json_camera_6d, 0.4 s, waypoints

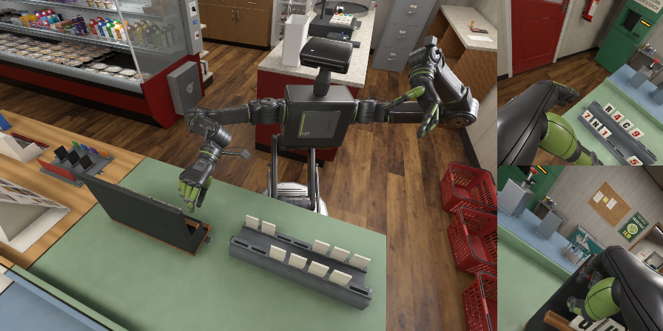R -155 117 692, -22 93 28, -32 21 -93, 12, tips 15 28 125, 15 67 125, 6 43 74, -10 40 66, -21 39 59. L 450 -137 686, -73 67 10, -54 -66 51, 96, tips 15 12 123, 21 -106 124, 4 -106 125, -13 -107 122, -28 -104 102. Base. Camera 787, 0 -70 -71
{"right": {"position": [-0.155, 0.117, 0.692], "rotation": [0.923, 0.291, -0.251, -0.317, 0.208, -0.925], "gripper": 0.012, "thumb": [0.015, 0.028, 0.125], "index": [0.015, 0.067, 0.125], "middle": [0.006, 0.043, 0.074], "ring": [-0.010, 0.040, 0.066], "little": [-0.021, 0.039, 0.059]}, "left": {"position": [0.450, -0.137, 0.686], "rotation": [-0.411, -0.323, -0.852, -0.543, -0.664, 0.514], "gripper": 0.096, "thumb": [0.015, 0.012, 0.123], "index": [0.021, -0.106, 0.124], "middle": [0.004, -0.106, 0.125], "ring": [-0.013, -0.107, 0.122], "little": [-0.028, -0.104, 0.102]}, "base": [0.000, 0.000, 0.000]}

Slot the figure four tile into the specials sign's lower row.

{"right": {"position": [-0.021, 0.164, 0.663], "rotation": [0.922, 0.286, -0.259, -0.319, 0.184, -0.930], "gripper": 0.012, "thumb": [0.015, 0.028, 0.125], "index": [0.015, 0.066, 0.125], "middle": [0.006, 0.043, 0.074], "ring": [-0.010, 0.040, 0.065], "little": [-0.021, 0.039, 0.059]}, "left": {"position": [0.451, -0.137, 0.685], "rotation": [-0.410, -0.324, -0.852, -0.542, -0.665, 0.514], "gripper": 0.096, "thumb": [0.015, 0.012, 0.123], "index": [0.021, -0.106, 0.124], "middle": [0.004, -0.106, 0.125], "ring": [-0.013, -0.107, 0.122], "little": [-0.028, -0.104, 0.102]}, "base": [0.000, 0.000, 0.000]}
